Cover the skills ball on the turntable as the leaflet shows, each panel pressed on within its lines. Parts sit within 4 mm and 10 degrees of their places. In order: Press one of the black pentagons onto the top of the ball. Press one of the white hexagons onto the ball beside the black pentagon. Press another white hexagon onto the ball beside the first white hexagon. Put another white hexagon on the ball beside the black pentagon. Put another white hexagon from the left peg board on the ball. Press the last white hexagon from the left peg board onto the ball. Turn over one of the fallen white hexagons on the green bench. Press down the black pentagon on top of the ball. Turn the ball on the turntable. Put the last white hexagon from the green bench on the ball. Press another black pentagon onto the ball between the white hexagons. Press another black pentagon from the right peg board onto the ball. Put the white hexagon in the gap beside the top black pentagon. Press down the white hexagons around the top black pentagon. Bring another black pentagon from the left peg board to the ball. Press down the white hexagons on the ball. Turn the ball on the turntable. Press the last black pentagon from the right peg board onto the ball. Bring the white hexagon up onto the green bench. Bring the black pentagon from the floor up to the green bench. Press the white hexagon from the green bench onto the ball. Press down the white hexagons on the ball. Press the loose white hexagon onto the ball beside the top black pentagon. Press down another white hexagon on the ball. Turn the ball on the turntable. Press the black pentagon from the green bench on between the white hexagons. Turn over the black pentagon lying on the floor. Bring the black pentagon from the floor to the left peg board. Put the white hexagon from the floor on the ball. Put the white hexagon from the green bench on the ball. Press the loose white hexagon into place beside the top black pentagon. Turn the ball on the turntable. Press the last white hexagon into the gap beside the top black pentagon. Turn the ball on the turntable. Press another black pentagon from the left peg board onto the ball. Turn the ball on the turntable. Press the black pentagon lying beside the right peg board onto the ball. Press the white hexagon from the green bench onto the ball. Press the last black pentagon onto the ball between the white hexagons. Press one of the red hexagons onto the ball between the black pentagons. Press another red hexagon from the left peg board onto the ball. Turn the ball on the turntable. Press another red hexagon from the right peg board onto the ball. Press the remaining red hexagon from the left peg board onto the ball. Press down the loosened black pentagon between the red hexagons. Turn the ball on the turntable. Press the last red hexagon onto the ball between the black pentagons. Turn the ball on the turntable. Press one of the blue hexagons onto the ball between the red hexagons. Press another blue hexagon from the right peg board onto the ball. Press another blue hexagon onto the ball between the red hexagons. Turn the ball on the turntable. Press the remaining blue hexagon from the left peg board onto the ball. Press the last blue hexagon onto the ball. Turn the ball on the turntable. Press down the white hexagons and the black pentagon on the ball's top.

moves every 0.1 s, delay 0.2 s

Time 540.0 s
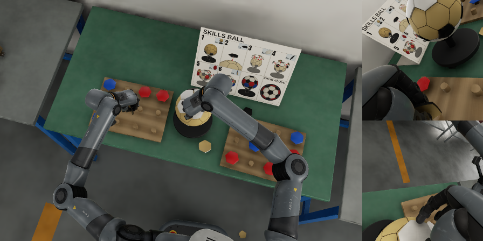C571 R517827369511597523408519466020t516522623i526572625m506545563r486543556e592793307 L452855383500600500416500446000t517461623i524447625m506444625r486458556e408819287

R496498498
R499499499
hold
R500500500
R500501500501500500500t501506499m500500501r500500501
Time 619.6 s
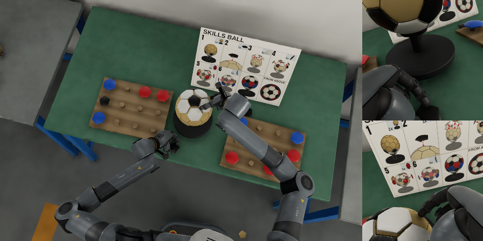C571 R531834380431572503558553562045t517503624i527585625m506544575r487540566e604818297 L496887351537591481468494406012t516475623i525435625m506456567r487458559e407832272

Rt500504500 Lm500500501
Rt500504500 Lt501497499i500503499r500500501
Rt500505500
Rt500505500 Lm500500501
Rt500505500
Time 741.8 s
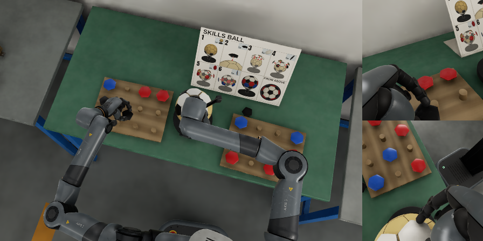C571 R523832369497573568526566430020t516521623i526571625m506545565r487542558e588781306 L446860379541591492480500402012t516473623i525435625m506455563r486458556e401822272

Rt501509499i499492498m500500499r500500499
Rt501510499i499490498
Rt501512498i499489497
R500501501t502514497i499487497m500500499
R500500500
R501499500t502512497i499488497
R501499500499500501500t501510498i499491498
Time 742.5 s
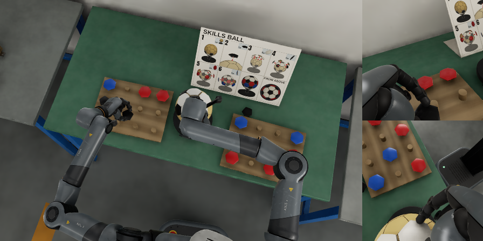C571 R523832369497573568526566430020t516521624i526571625m506545564r486542557e588781306 L447860379541591492480500402012t516473623i525435625m506455563r486458556e401822272

R501499500t501505499i500495499
R501499501t501504499i500496499m500500501r500500501
R500500501m500500502r500499502
Rm500499503
Rt501507499i499494499
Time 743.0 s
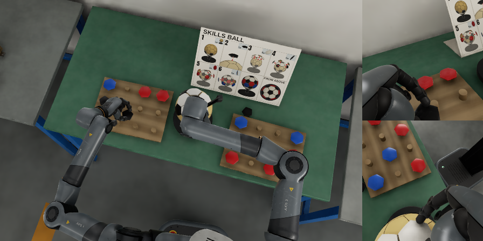C571 R523832369496574567526566429020t516521623i526571625m506545564r486542557e589781306 L447860379541591492480500402012t516473623i525435625m506455563r486458556e401822272

Rt501508499i499493498m500500499r500501499
hold
Rr500501498
R500501500m500500499
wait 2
R500501501499499501500t501506499i499495499
R500501501498498502500t501505500i499496500m500500501r500500501 L500500500
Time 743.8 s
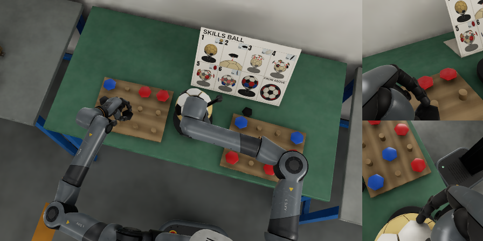C571 R523832369496574568526566429020t516521623i526571624m506544564r486543557e589782306 L447860379541591492480500402012t516473623i525435625m506455563r486458556e401822272

R501501502497496504500m500500502r500499502
R501501502496495505500t501504500i500497500
R502501502496494506500m500500502r500499502
R502502502497494506500m500500502r500499502
R500503502t501503499i500498499m500500502
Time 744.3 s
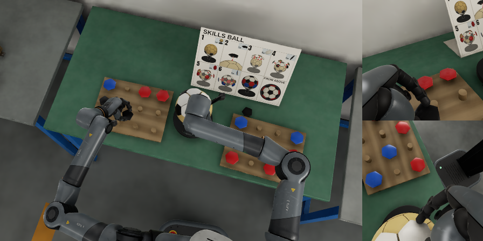C571 R523832369489576564526565428020t516521624i526571625m506544566r487542558e591782306 L447860379541591492480500402012t516473623i525435625m506455563r486458556e401822272

R499504503499499501500t501502499m500500502r500500502
Ri500499500m500499502r500500502
R498505503499500500500m500499502r500500502
Rm500500502r500500502
R498506504t500502500m500500502
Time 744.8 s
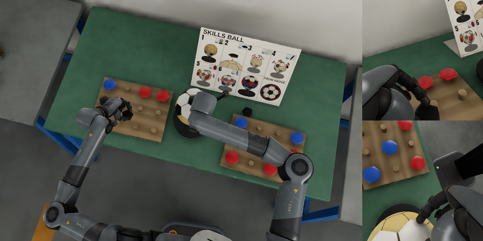C571 R524832369482577561526564428021t516521623i526571624m506544569r487541561e593784306 L447860379541591492480500402012t516473623i525435625m506455563r486458556e401822272

hold
hold
R499503503m500500501r500499501
R500501501
R501500501
R501499500
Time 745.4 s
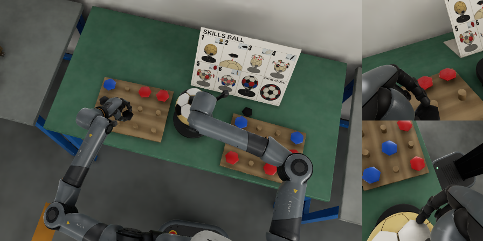C571 R524832369482577561527563427021t516520623i526571625m506544571r487541563e592784306 L447860379541591492480500402012t516473623i525435625m506455563r486458556e401822272

hold
R501499499i500499500
R501498499
R501498499
R501498499
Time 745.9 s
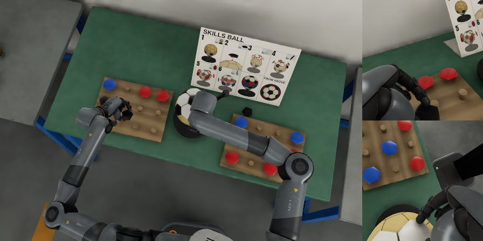C571 R524831369482577561527563427020t516521623i526571625m506544572r487540564e593783306 L446860379541591492480500402012t516473623i525435625m506455563r486458556e401822272

R501498499t500501500i500499500
Rt500499500m500500503r500500503
Rt500501500i500498500r500500502
Rm500500501
Rr500500499
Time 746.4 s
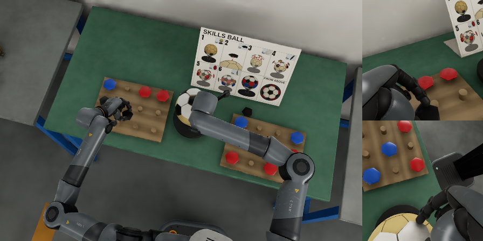C571 R524830369482577561526563427018t517522623i526570625m506543573r487540565e594783305 L446860379541591492480500402012t516473623i525435625m506455563r486458556e401822272

Ri500501500m500500501r500500501
Ri500501500m500500501
hold
hold
hold
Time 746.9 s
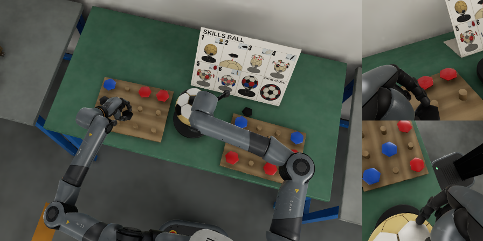C571 R524830369482577561526563427017t517523623i526570625m506543575r487540566e594783305 L447860379541591492480500402012t516473623i525435625m506455563r486458556e401822272

hold
hold
hold
hold
hold
